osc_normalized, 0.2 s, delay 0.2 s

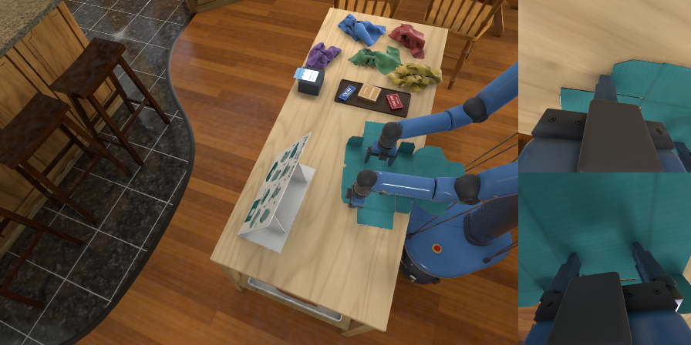R 504 -37 15, 0 0 -100, 100 1 0, 90. L 596 198 14, 6 2 -100, 2 -100 -2, 0. Base. Camera 770 806 1296, 17 -47 -87, -97 -22 -7

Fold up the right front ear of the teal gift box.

[0.000, 0.000, 0.000, 0.000, 0.000, 0.000, -0.92, 0.006, -0.003, 0.031, 0.000, 0.000, 0.000, 1.00, 0.000, 0.000, 0.000]
